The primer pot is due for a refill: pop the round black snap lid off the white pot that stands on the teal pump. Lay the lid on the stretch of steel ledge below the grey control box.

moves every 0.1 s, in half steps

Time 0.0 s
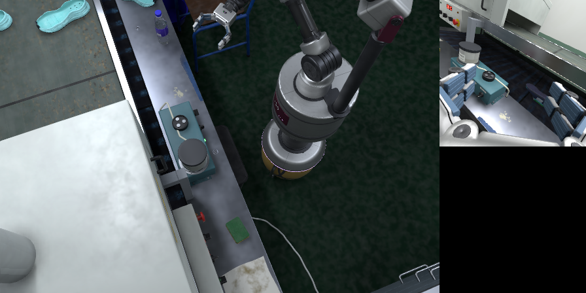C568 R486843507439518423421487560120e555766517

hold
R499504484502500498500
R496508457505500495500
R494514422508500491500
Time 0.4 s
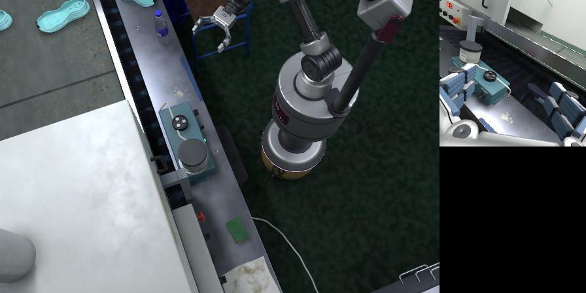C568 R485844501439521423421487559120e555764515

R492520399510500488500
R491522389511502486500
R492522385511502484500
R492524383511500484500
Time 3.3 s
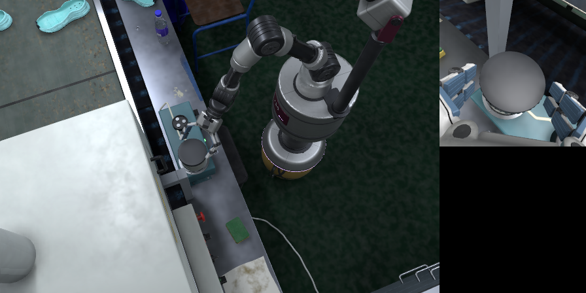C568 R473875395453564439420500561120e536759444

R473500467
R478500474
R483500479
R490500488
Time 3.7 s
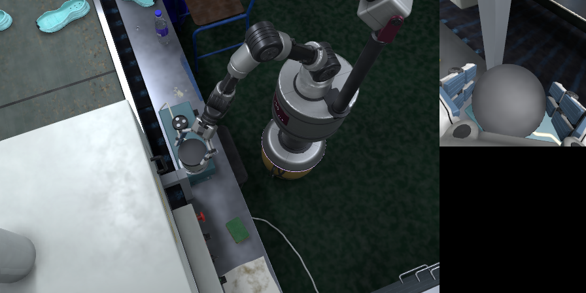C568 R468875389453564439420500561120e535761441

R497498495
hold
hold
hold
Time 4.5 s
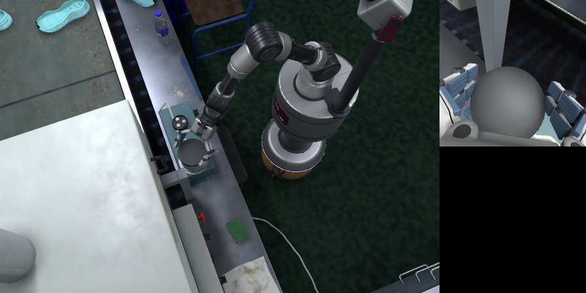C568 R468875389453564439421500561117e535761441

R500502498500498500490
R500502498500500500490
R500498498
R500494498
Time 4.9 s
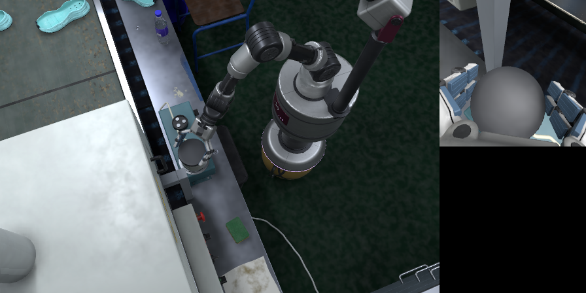C568 R468875389453564439420500561116e535761441

R500486498
R500478498
R500468498
R500466498
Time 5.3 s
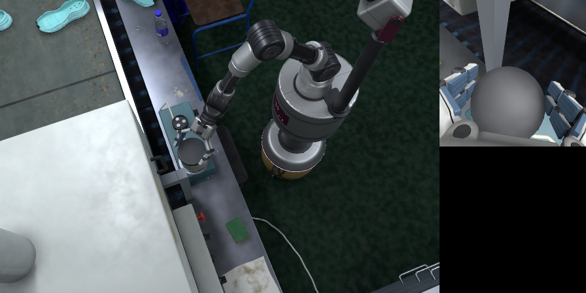C568 R468871389453564439421500561116e537759441

R498474500
R500472500
R500476502
R500488500
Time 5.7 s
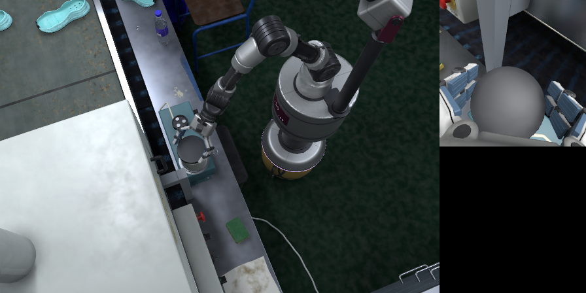C568 R468866388453564439421500561116e541756442

hold
hold
hold
R527494485500494500500
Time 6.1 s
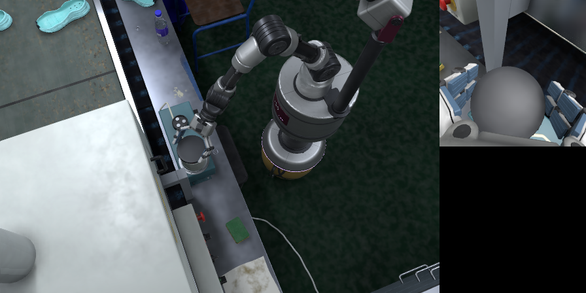C568 R468865388453564439420500561116e541756442

R555490465500490500500
R577490443500486500500
R586496430500482500500
R583510421498480498500
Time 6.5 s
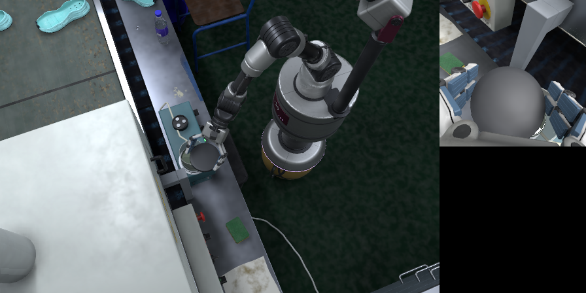C568 R484864377460564435415499552116e547752438

R580520417498480498500
R569534411500480500500
R559546409500480500500
R545552406500482500500
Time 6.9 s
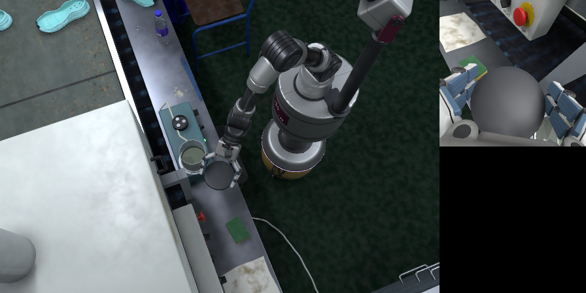C568 R497871360469564430408500540116e548756428

R536554403498484500500
R526554399500486500500
R517552395500488500500
R507548394500490500500
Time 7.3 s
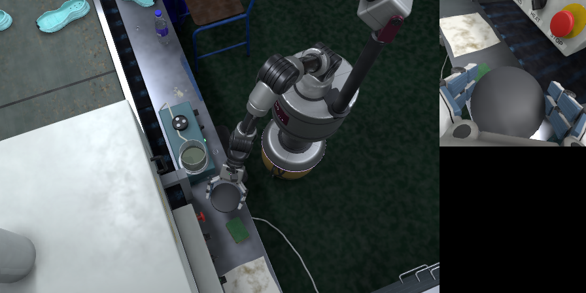C568 R503882339476564427405500531116e546766414

R498546394498492500500
R491544393498492500500
R486542394500494500500
R482540393500496500500
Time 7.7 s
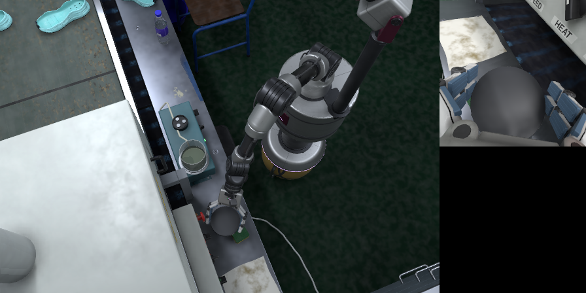C568 R502891317480564426403500526116e545780402

R482542393500496500500
R480548397
R481554403500498502500
R485560424498498502500
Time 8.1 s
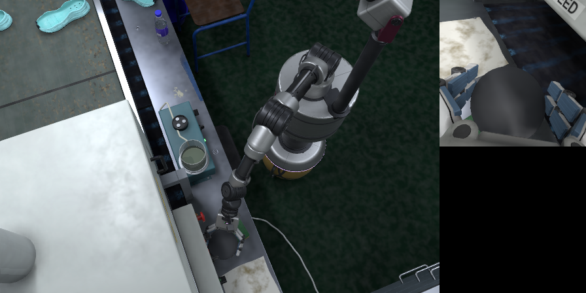C568 R500901297482565426403500524116e546799393

R488562451498498502500
R492560476
R496554489
R496542497
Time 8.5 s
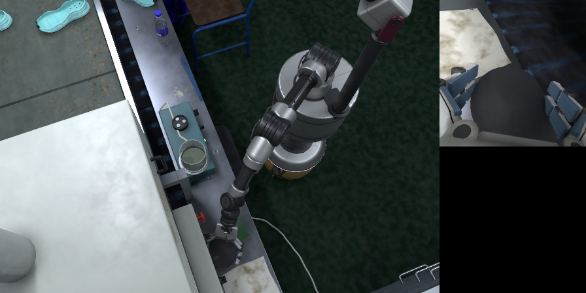C568 R499913292482564425403500523116e545815389

R496534501
R498526502
R500520500
R500510500
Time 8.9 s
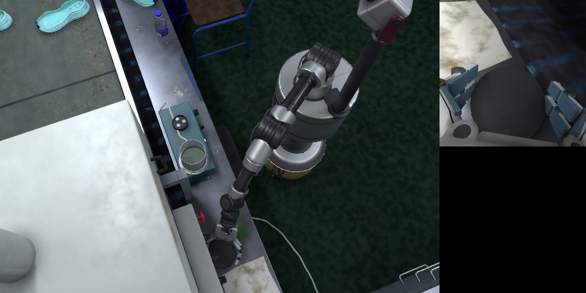C568 R499918292482564425403500523116e545821389

hold
hold
R500504500500500498510
hold
R499496504
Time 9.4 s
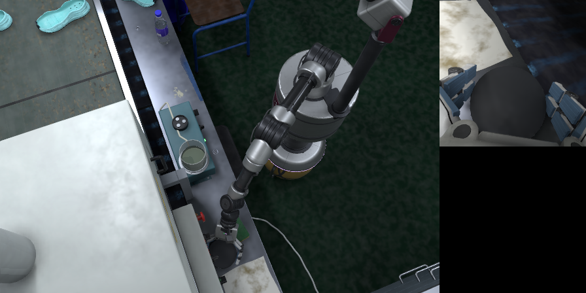C568 R499918292483564425403500523120e545821389

R500482510
R504466521502500500500
R509456532
R512446545504500499500
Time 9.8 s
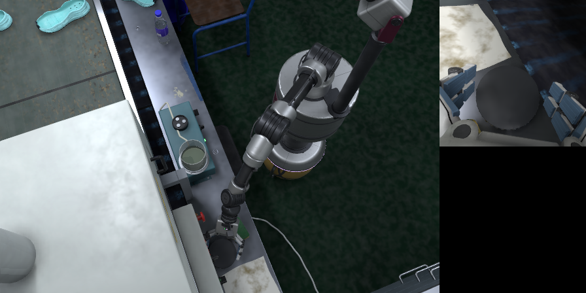C568 R500911297482565426403500523120e545812390

R516442558
R519442566504500499500
R520446573504500499500
R517454564504498499500
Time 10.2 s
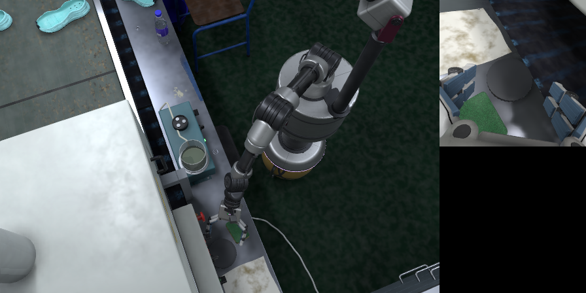C568 R503900310482567428403500523120e545794395

R515464555
R510476536502500498500
R505488517
hold
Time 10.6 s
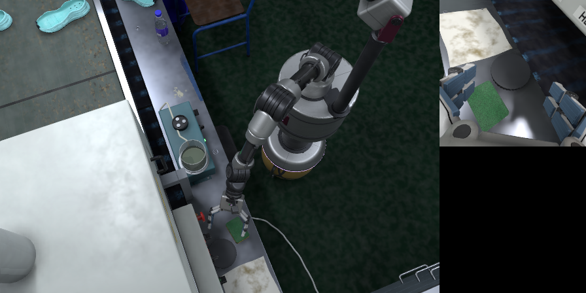C568 R505895316483568428403500523120e546785399

R500502500
hold
hold
hold
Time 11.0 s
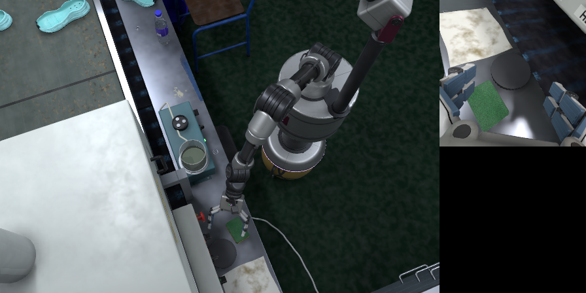C568 R505896316483568428403500523120e545785399

hold
hold
hold
hold
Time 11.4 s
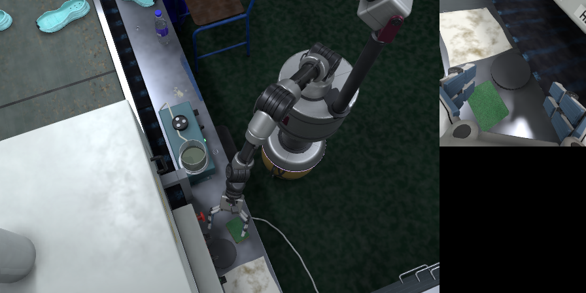C568 R505896316483568428403500523120e545785399

done
